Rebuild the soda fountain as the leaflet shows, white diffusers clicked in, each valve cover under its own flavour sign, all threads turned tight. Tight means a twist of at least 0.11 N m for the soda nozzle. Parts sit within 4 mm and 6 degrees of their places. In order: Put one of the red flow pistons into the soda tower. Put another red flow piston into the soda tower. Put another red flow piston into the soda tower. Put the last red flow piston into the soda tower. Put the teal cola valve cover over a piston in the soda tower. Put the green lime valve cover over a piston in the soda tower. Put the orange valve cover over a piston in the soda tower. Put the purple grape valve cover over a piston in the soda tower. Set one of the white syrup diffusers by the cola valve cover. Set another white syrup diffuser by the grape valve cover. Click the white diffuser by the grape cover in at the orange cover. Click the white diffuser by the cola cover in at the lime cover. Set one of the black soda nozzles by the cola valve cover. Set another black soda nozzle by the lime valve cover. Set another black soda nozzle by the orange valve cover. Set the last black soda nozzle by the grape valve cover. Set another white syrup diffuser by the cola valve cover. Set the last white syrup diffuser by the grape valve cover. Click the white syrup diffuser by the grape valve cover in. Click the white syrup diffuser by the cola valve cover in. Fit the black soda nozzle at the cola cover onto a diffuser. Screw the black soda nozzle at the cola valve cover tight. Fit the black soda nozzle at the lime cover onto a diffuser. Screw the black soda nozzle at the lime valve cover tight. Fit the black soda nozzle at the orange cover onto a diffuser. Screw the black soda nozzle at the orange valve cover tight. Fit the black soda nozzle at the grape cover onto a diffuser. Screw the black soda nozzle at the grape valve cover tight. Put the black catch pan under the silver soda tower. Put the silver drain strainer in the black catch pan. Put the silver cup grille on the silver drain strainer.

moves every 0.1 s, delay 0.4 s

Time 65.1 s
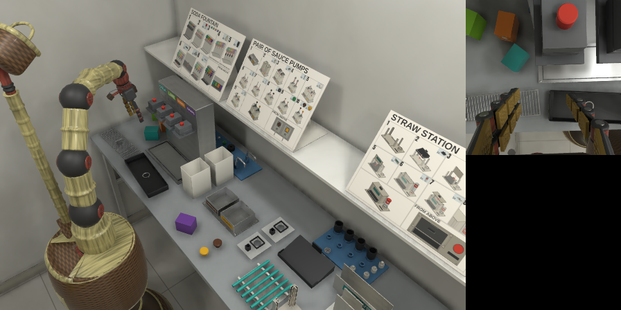C541 R374785664514598511561500421076e355692555

B500550500
B500545501
B500539500
B500532500
B500525500
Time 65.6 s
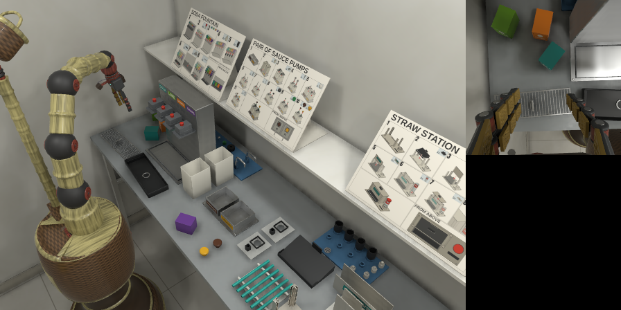C541 R355785687514598511561500421076e336692578

B500517500
B500509500
hold
hold
hold
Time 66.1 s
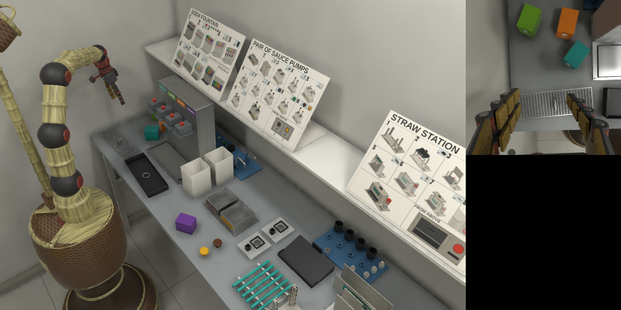C541 R344785702514598511561500421076e325692593

hold
R513510497499507501500
R529522493498514503500
R544534489497519505500
R550538488498522505500
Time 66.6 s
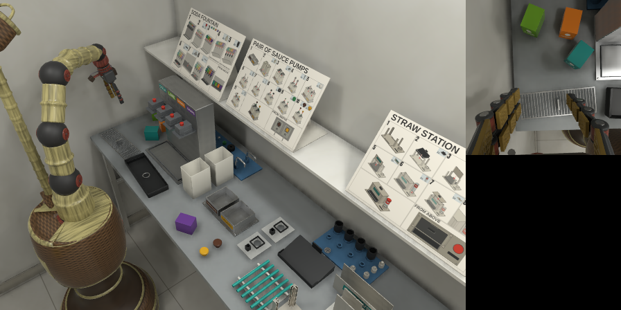C541 R343785704514598511561500421076e323692595

R552540487498524505500
R550539488498524505500
R548539489499524506500
R544538489499522505500
R531533491500516503500
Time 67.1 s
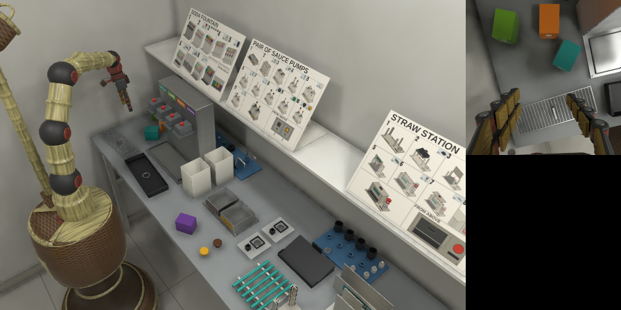C541 R358798701510599504540500408076e330696600

R516525495500509501500
R504513497501504500500
hold
hold
hold
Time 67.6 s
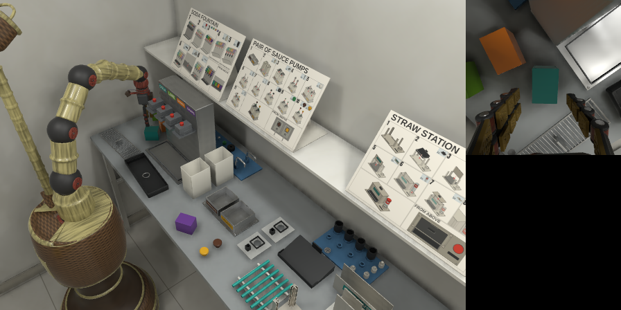C541 R381818696500600499503499400076e344704609

R500506499
R500515499
R500520498499501500500
R500518498
R500514498
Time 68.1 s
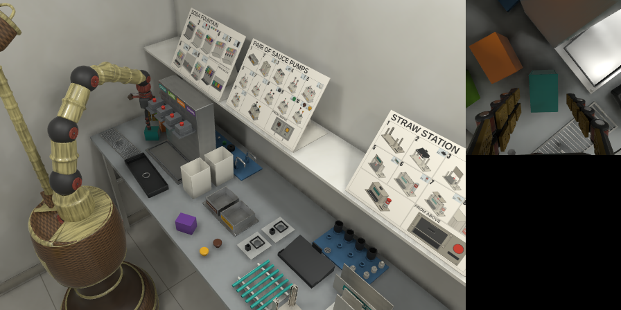C541 R382822696500600500499500400076e345705609

R499511498501500499472
R500506498
R500503498
hold
hold
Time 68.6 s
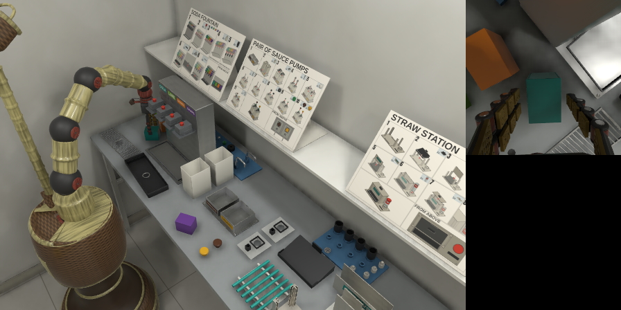C541 R382831696500600499498499400076e346709613

hold
hold
hold
hold
hold
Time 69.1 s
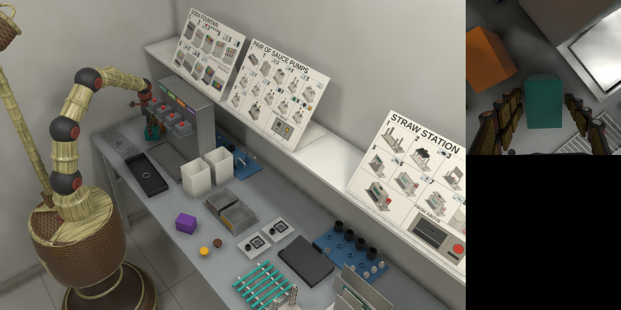C541 R383834696501600500498500400067e346709613

hold
R499497499
hold
hold
hold
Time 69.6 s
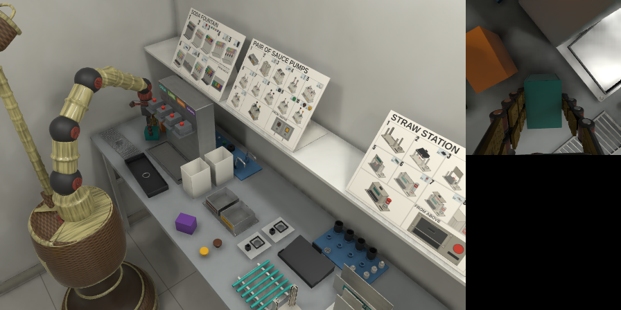C541 R383834696501600500498500400053e346709613

R500484498
R500469498500498501500
R500452497501494501500
R499444494501490501500
R500436494501488500500
R500434494501487501500
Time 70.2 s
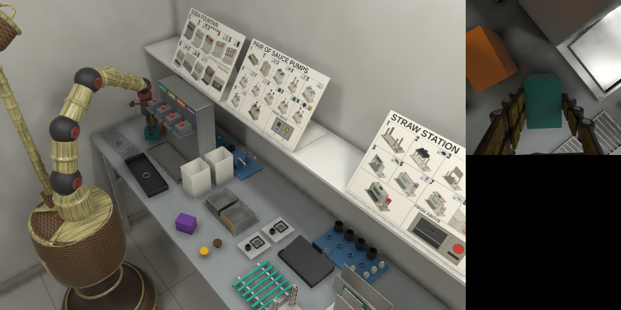C541 R382832696501600500498500400053e346709613

R501434494501487501500
R502434494500486501500
R503433493501486501500
R503433491501487501500
R505434488501487500500
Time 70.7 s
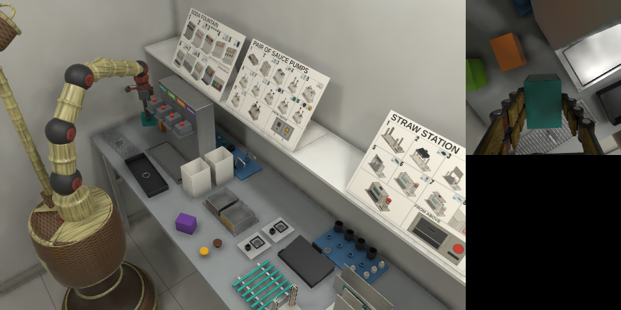C541 R382804694500600502515502401053e342699602

R508435485500487500500
R513442481500487500500
R520450476499488500500
R528465470498488499500
R533480467497490498500
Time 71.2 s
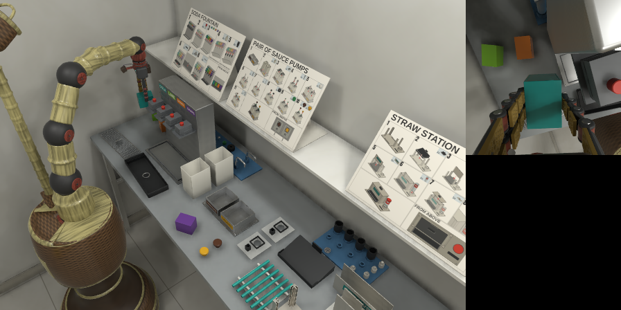C541 R384771690498600504538504408053e340692593

R528496472497492498500
R519505481498495499500
R509507490499497499500
hold
hold
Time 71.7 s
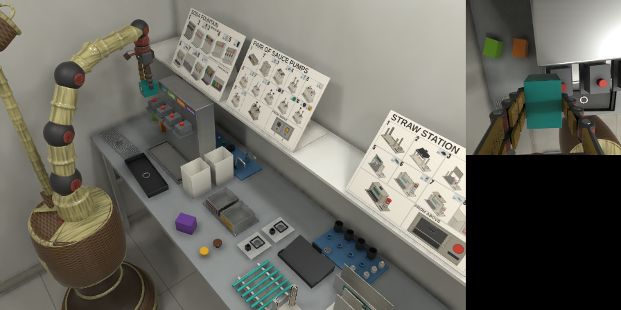C541 R395750677499600502557502418053e341689587

hold
hold
hold
hold
R500499498
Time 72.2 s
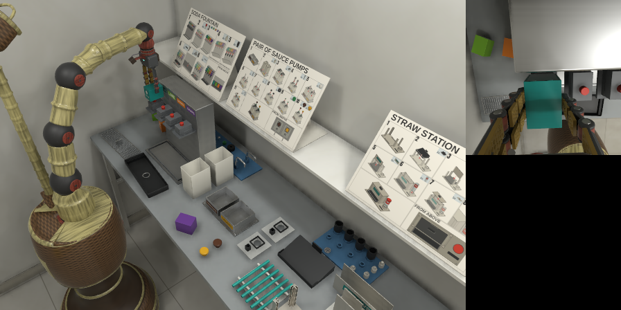C541 R400752673500600500561500421053e342688585

hold
hold
R500498498
hold
R500500498
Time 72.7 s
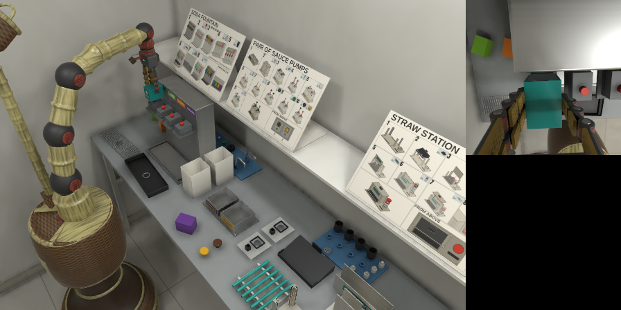C541 R400752673500600500561500421053e342688585

R501505497500501499500
R501511497
R501516498
R500518498
R500520498
R500519498
R500518498
R500513499
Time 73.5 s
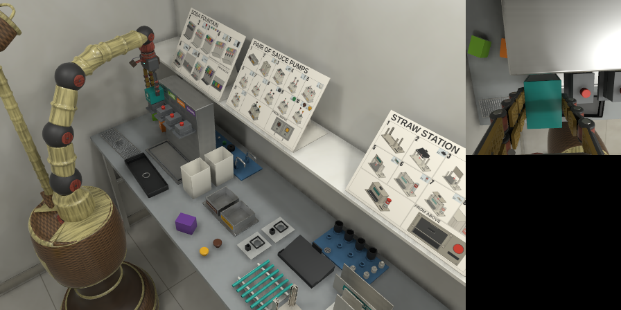C541 R400756672501600500560499420053e342689585

hold
hold
R499500498500500500512
hold
hold
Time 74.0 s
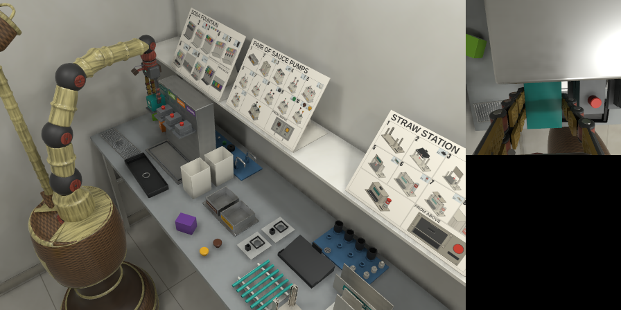C541 R400767672501600500560499420053e342689585

R500499498
hold
hold
R500496498
R499483500
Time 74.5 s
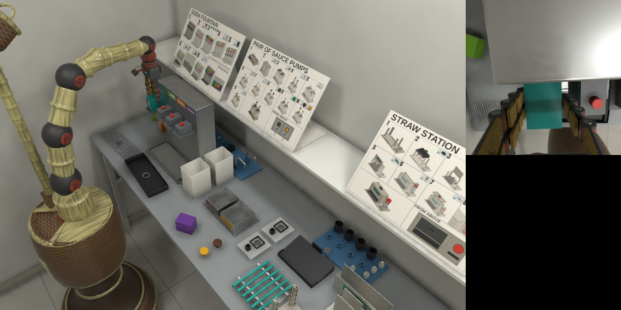C541 R400767672501600500560499420059e342689585

R498470502500501499500
R494469510501502498500
R489478520501503498503
R482488534501505497500
R478495544501507497505
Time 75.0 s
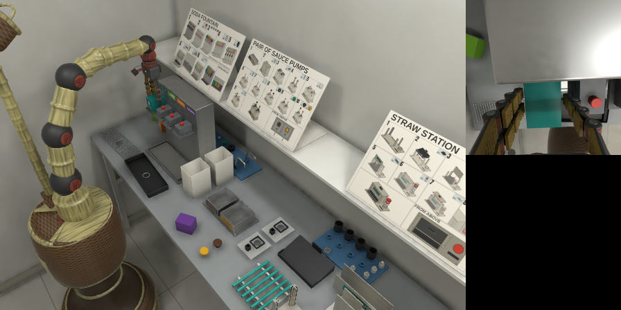C541 R400765672501600500560499420065e342689585

R477510549502507497500
R480525549503507497505
R485540545504507498500
R488548542505507498500
R491553540505507498500
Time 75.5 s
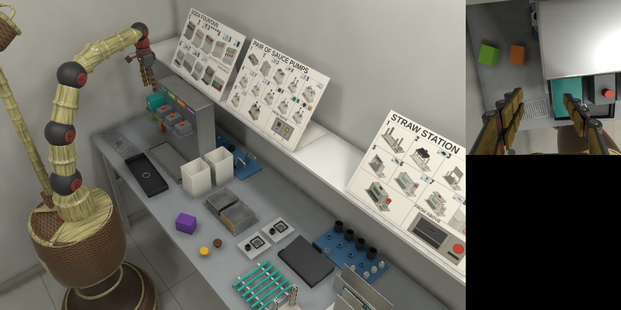C541 R394755686505600501554498416068e341691593

R492555539505507498503
R493556538505506498500
R493556538505506498500
R493555538505507498500
R494556537505507498500
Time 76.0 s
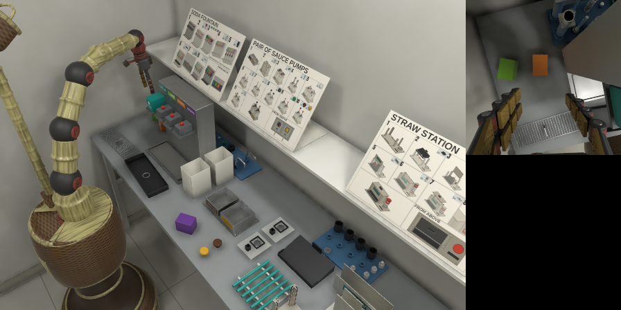C541 R386775710510599505543500410073e342700609

R495555536504506498500
R495550533504506498500
R496539525504505499500
R497525516503503499500
R500510506
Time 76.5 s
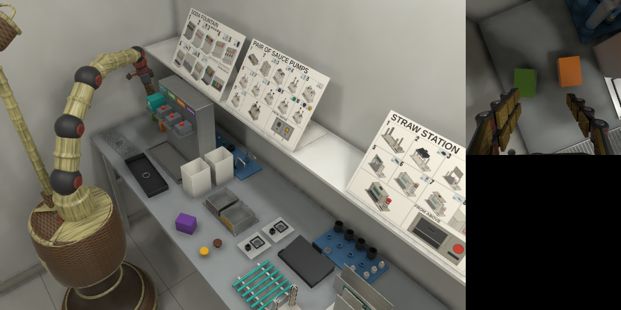C541 R383804731514599509531505405076e343715625

R500502501
hold
hold
R503506498498501504500
R506514499495502508500
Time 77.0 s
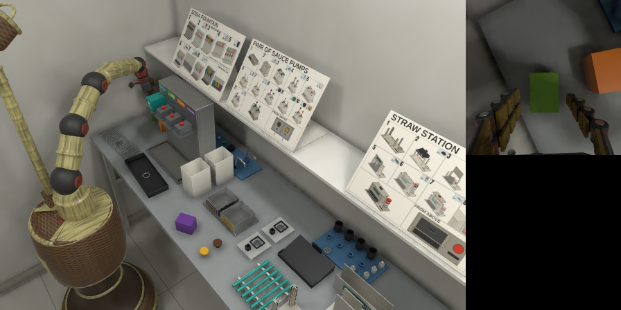C541 R381822743517598512525507403076e343727636

R507520500494501509500
R505518501494500509500
R502513500495500508500
R501509499496500506472
R500505498497500503500
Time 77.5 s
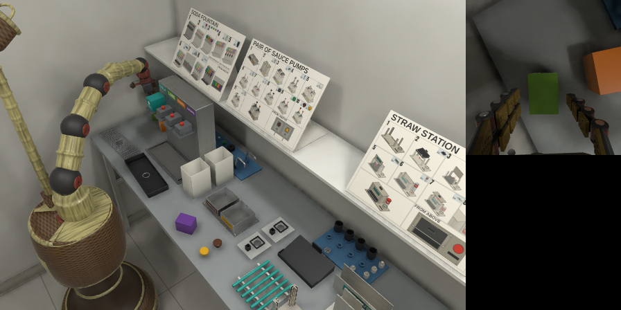C541 R382825743512599509523506403076e345731639

R500503498
hold
hold
hold
hold
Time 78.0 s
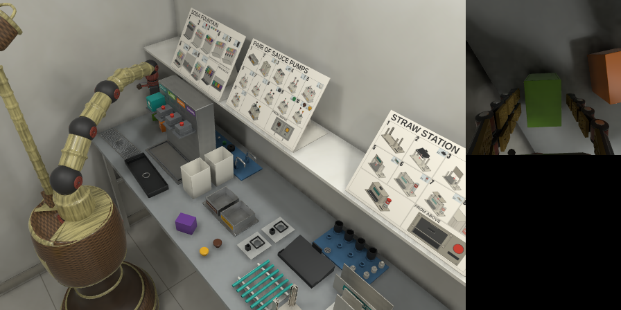C541 R384833744500600500523500403076e351743645

hold
hold
hold
hold
R499498498
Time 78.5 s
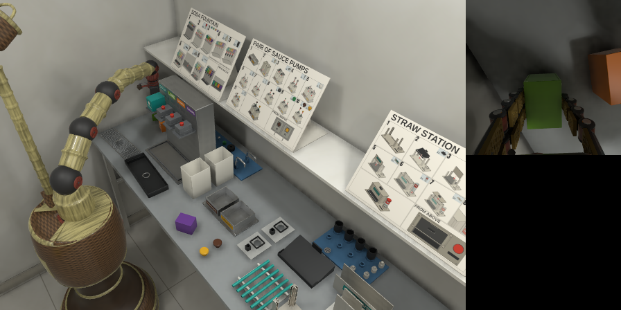C541 R384833744500600500523500403053e351744646

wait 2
R497487493502499499500
R496477488503499497500
R494468482504498496500
R493468477504497495500
R495465474503496496500
R496459472502495497500
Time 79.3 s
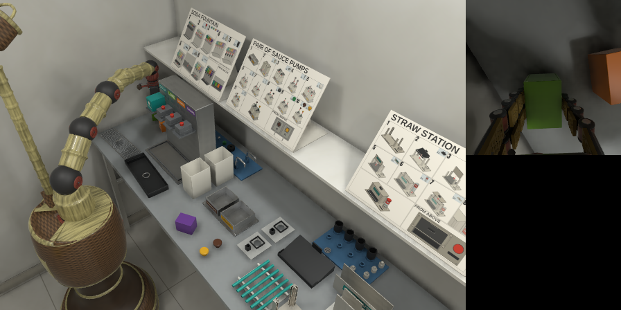C541 R384833743500600500523500403053e351742645

R499451468500495499500
R500445464499495500500
R501441462499494501500
R501440462498494501500
R502440462498494501500
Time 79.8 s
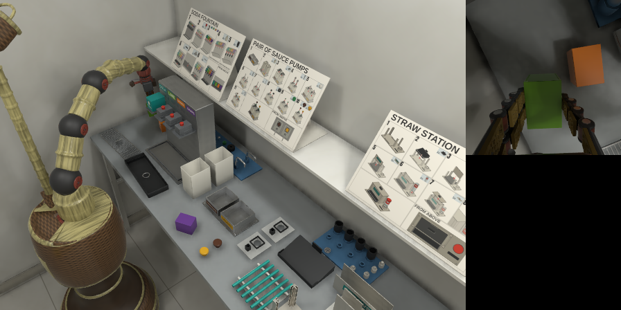C541 R381816733507599507529505404053e345720630

R503441463498494502500
R504441463498494502500
R505440463498494502500
R505441462498494502500
R506443461498494502500
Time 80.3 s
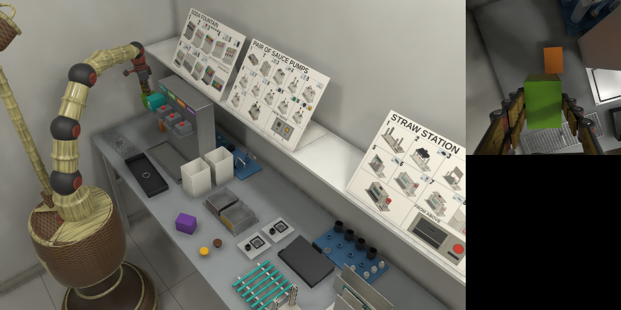C541 R381788714506600507539504408053e341703611

R510447459498494502500
R515453458497494502500
R523464454497495502500
R529477451497495501500
R533489452498496501500
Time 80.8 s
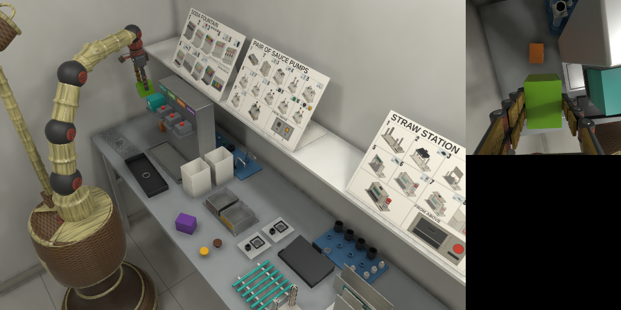C541 R383759695503600506548504413053e339692595

R533497456498497500500
R531503464498497500500
R527505472
R525507477498498499500
R523508479498498499500
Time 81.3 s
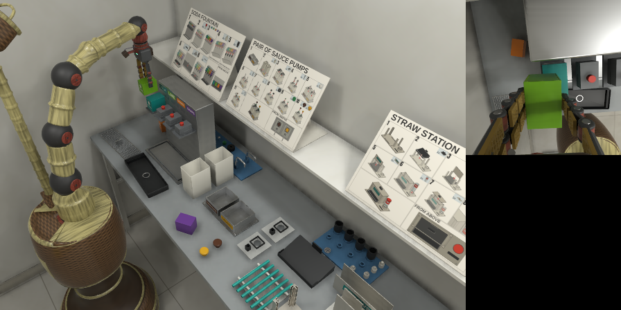C541 R395744673499600503556503417053e340687583

R519510482
R514512486500499500500
R507508491
R502502496
R499498499500500499500
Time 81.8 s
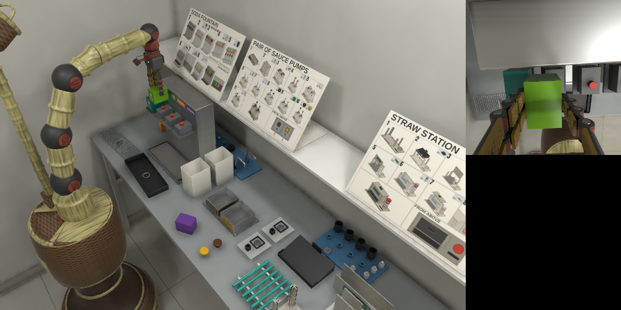C541 R409748659500600500560500420053e342687578

R499498499
R500499498
R501503498
R501509499499500499500
R501514499
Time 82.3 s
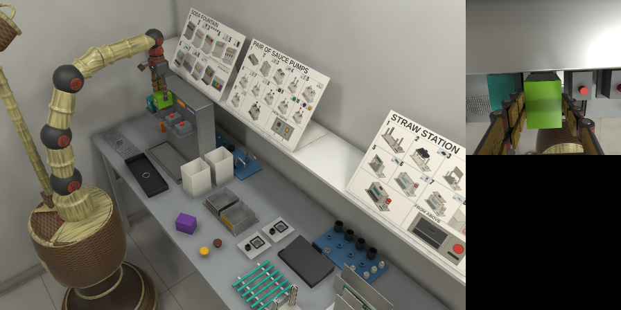C541 R412752656500600500560500420053e343687577

R500518499
R500520498
R500519497
R500518497
R500516498
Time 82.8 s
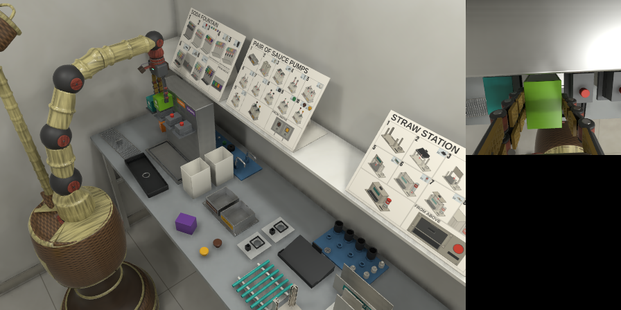C541 R413755656501600499560498420053e343687578

R499510498
R500502499
hold
hold
R499500499500500500512
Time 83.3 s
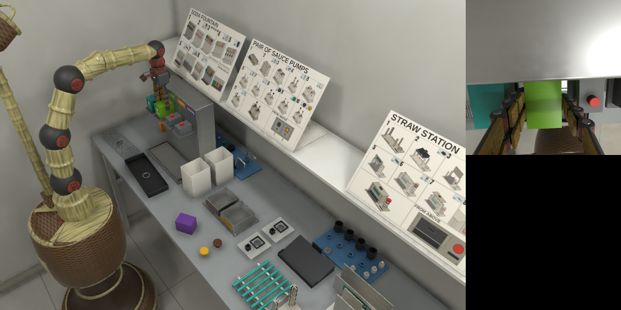C541 R413766656501600499560498420053e344688578

hold
hold
R500500498
hold
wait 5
R499489499
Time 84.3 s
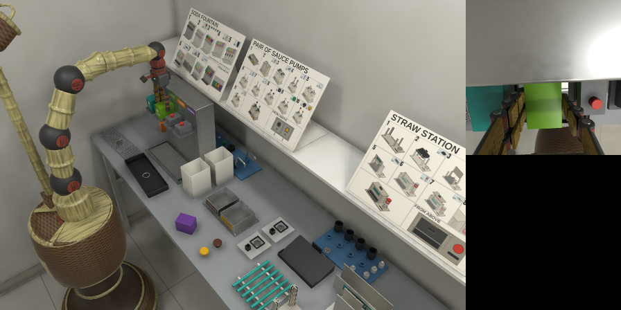C541 R413767656501600499561499420054e344688578

R498476500
R495469505501501499500
R489474511501502498500
R482482519500502498503
R476487527500502497500
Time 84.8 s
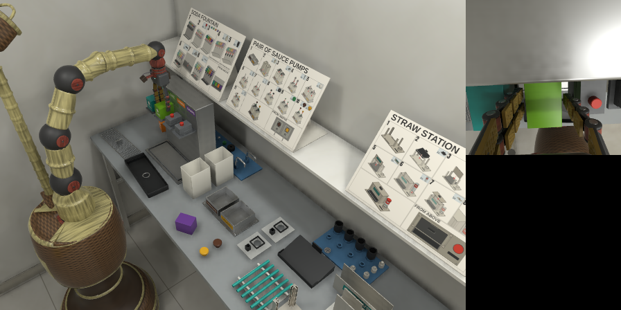C541 R413765656501600499561499420065e344688578

R471490537501502497504
R467493545501503496500
R468498551501504496506
R470504554502504496500
R477516551503504496500
